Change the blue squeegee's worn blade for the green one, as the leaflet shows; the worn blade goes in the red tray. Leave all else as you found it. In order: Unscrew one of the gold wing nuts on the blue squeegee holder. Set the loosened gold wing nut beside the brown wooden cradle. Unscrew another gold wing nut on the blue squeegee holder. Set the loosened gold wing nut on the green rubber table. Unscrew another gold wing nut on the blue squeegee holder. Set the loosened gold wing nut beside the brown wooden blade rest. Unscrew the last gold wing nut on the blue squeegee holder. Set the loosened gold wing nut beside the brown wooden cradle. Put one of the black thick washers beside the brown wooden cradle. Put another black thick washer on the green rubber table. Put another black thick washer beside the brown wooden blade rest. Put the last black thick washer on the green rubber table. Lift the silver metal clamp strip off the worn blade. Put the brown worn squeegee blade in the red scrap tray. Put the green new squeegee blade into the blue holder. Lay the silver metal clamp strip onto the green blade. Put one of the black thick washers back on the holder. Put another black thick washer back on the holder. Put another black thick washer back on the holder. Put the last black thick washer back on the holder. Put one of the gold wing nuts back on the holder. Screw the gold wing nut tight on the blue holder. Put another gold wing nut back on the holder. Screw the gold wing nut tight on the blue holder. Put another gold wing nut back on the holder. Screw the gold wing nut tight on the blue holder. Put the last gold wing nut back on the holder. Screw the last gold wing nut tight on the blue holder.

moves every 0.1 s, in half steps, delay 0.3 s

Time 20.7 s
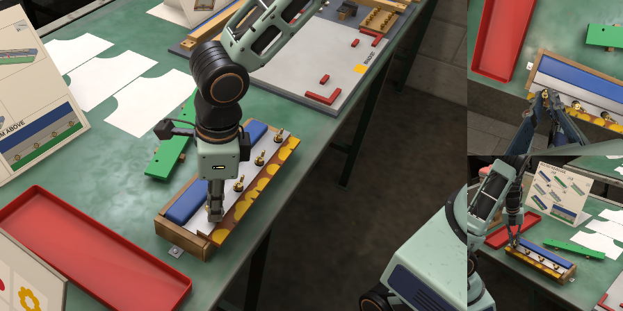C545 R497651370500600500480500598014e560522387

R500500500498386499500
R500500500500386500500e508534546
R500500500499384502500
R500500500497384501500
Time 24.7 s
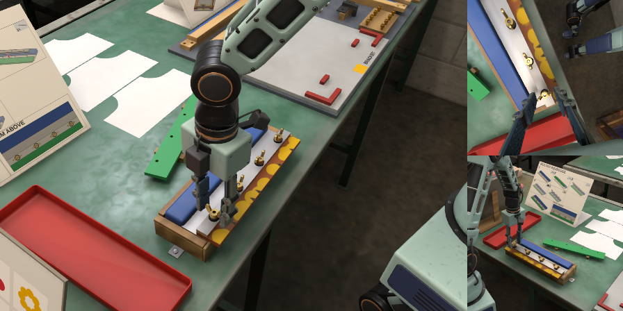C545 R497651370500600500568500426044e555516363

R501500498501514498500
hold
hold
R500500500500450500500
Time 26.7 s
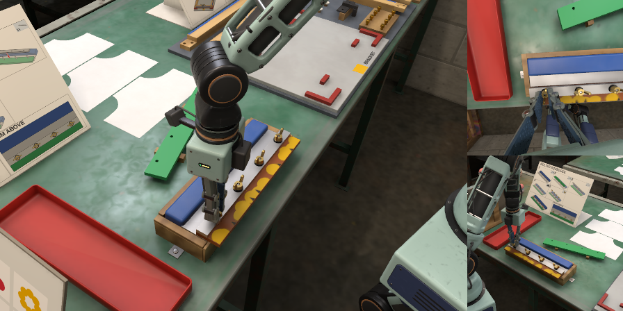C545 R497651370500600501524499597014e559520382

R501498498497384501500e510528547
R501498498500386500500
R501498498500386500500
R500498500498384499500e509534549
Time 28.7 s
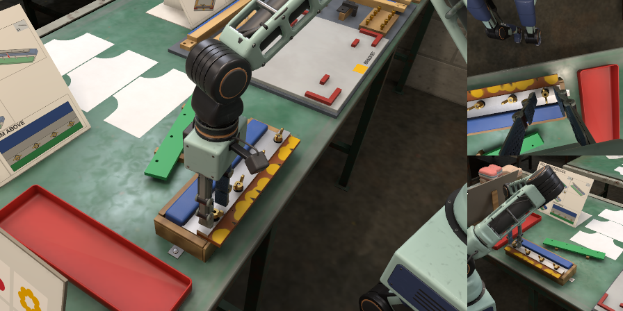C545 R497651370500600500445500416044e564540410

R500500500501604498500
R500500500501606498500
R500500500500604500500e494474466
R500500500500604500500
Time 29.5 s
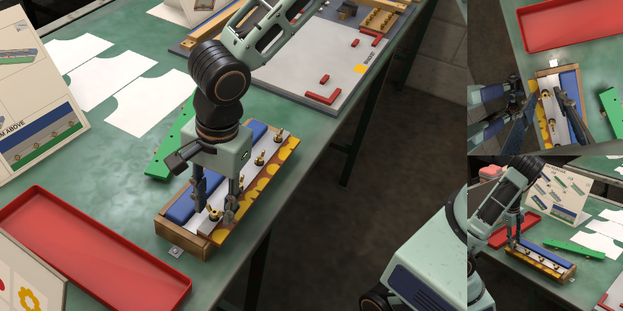C545 R497651370500600500418500557044e561527395

R500500500501574498460
R500500500500502500464
R500500500500430500500
R502500501500398500500
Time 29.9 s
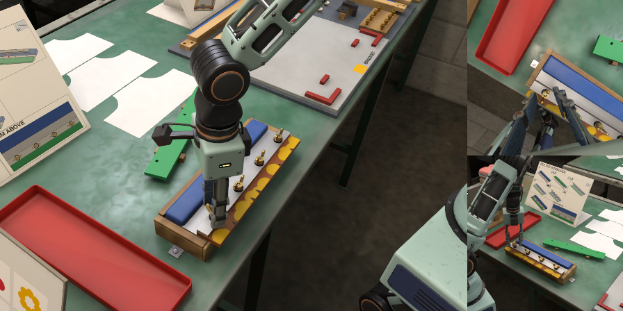C545 R497651370500600500481500598036e560522386

R502500501500392500500e509524542
R502500501500390500500
R501500503499394502500
R499500502499392502500
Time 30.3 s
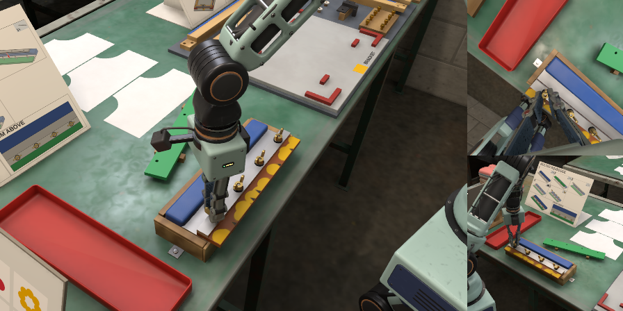C545 R497651369500600500451500587014e560523389

R499500502500394500500e507532543
R499500502500394500500
R499498502500398500500
R500498500500438500500
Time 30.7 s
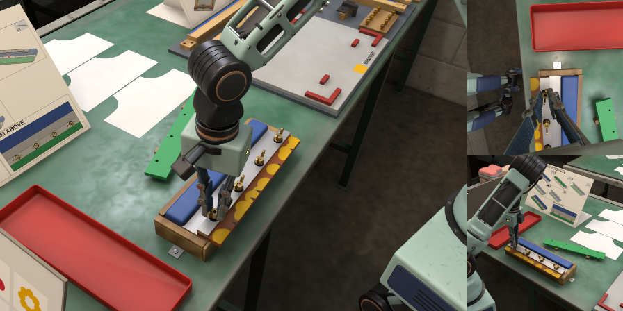C545 R497651369500600500403500522014e562529398

R500498500
R500498500
R500498500500500500500
hold
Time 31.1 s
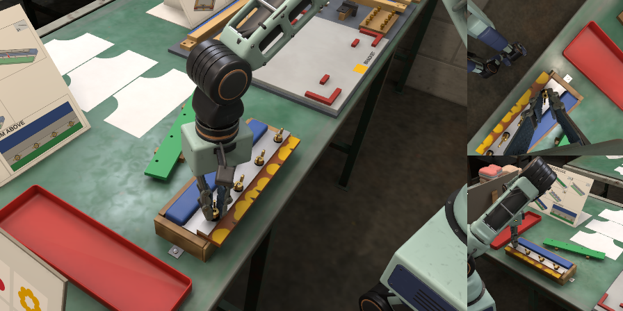C545 R497651370500600500410500457014e563535405

hold
R500494500
R497486501500504500500
R488476504500520500500
R475470509500540500500
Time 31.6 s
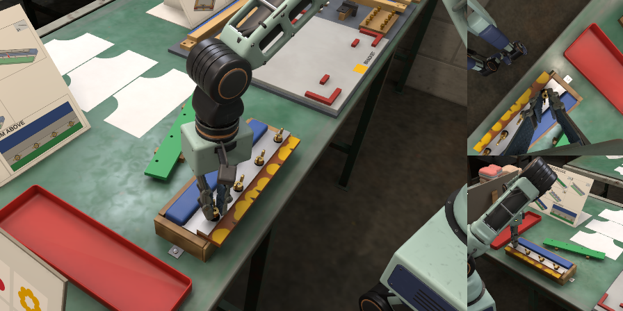C545 R497650370500600500410500456014e563535405

R458476514500568500500e485494483
R446488517500590500500
R441496520500598500500
R440498522500598500500
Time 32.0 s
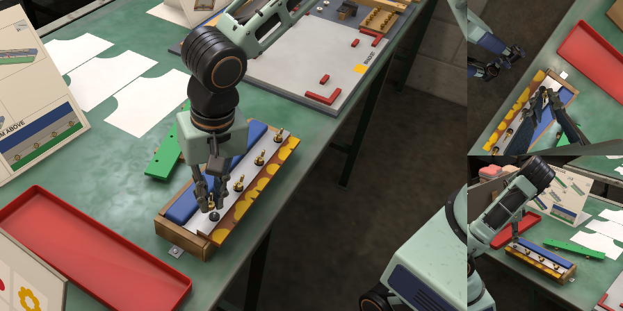C545 R494646371500600500404500470014e564532403

R440500522502600501500
R440502522502600501500e462510476
R438502521502600501500e461516478
R441506520502598501500
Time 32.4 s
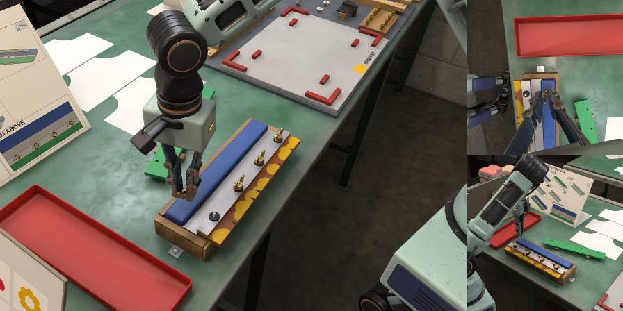C545 R482644375501600500409501540014e556533397

R443526519501596503500
R450552517501584503500
R467580513499554502500
R487594506500522500500
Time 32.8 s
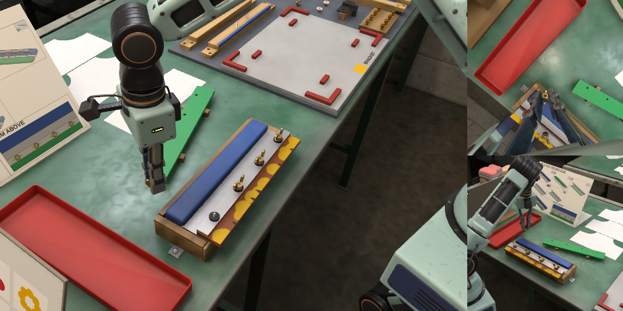C545 R469645380501600500462500592014e546537392

R497582501
R500558500501500503500e486530508
R503536499e494518509
R502520501
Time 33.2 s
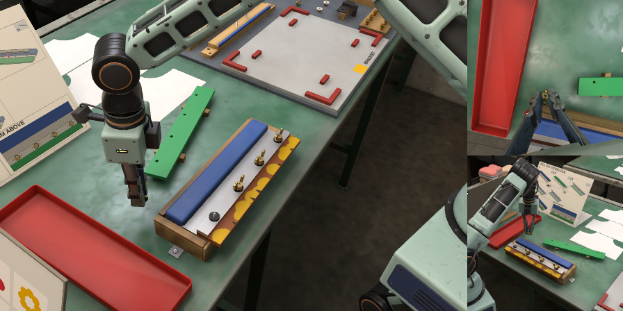C545 R461660382501600499504501600014e536547389

hold
hold
R500500500
hold
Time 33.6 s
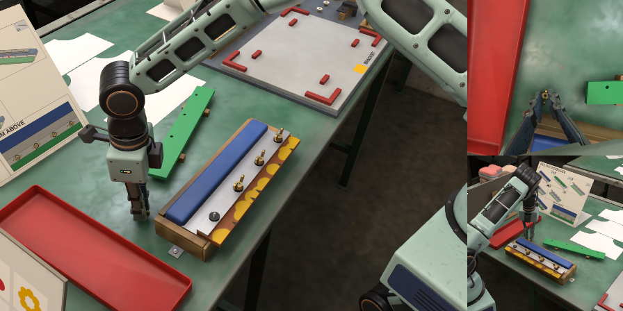C545 R461669382500600500504500600014e534551390

hold
hold
R500500500500500500522
hold
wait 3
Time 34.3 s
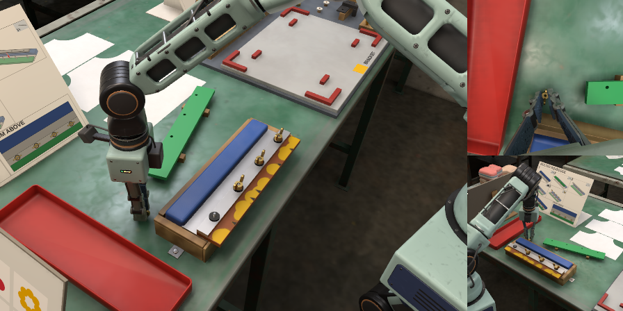C545 R461669382500600500504500600015e534551391

hold
R500498500
R501492498
R501480498500500500504
R500462500
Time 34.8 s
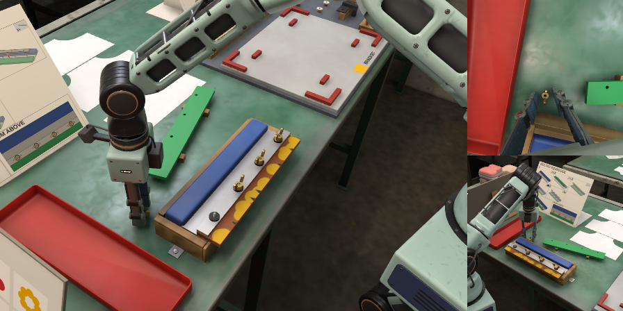C545 R461669382500600500504500600036e534551391

R500442500500502500500
R504418500500506500500
R516410502500522500500
R543424506501554498500
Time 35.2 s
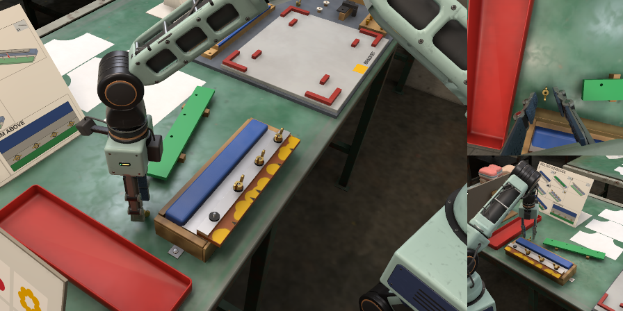C545 R461665382500600500504500600040e536549390

R566448507501582498500
R574476508501594498500e550438481
R576494508498596499500
R578502509498600499500
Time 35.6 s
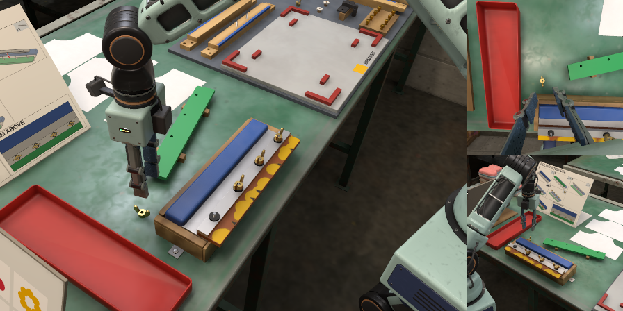C545 R468646383500600501533500594040e543536387

R576500508499598497500
R576500508499598497500
R574502508501598498500
R576502508501598498500
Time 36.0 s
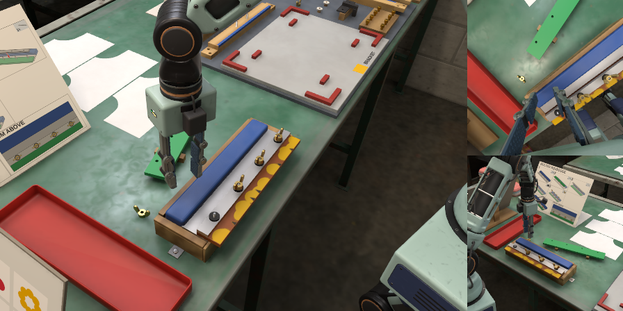C545 R485644385499600500588501547040e554523382

R572502507499592497500
R558504506499574497500
R539508505501550498500
R516506502501524498500
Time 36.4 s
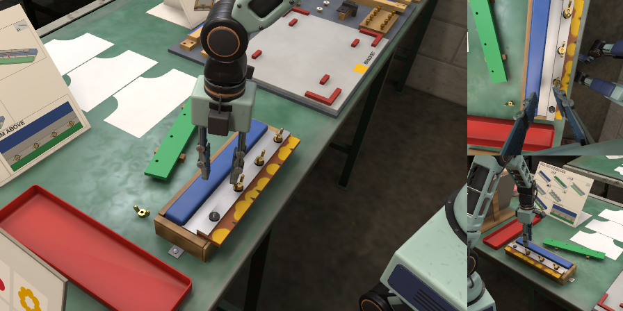C545 R501644386499600500597501475040e562514374

R504502500
hold
hold
R499506502
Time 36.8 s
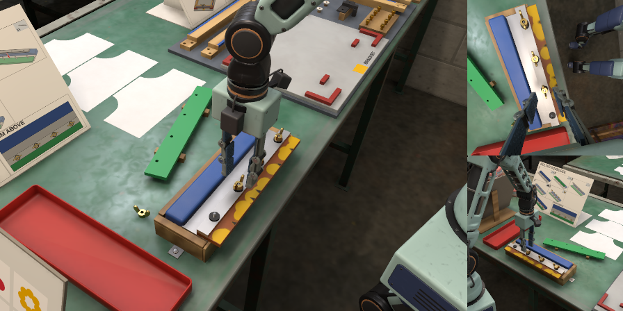C545 R508646387500600500584500446040e566511370

R501516503
R501524503e490510515
R499528502
R500522500
R498512499
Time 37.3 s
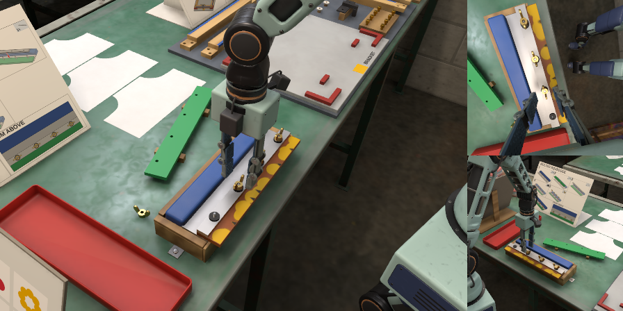C545 R508647387500600500584500447040e564512371

R500504500
R500502500
hold
R500500500500500500460
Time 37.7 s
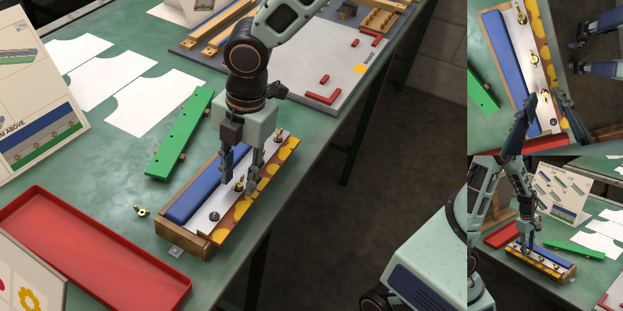C545 R508652388500600500585500447040e562514373

hold
hold
hold
hold
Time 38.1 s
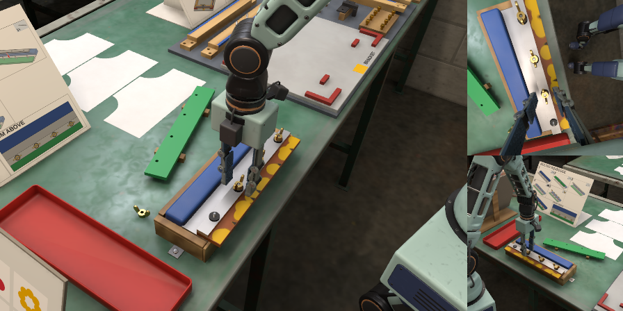C545 R508652388500600500585500447038e562514373

hold
hold
hold
R500500500499454502500
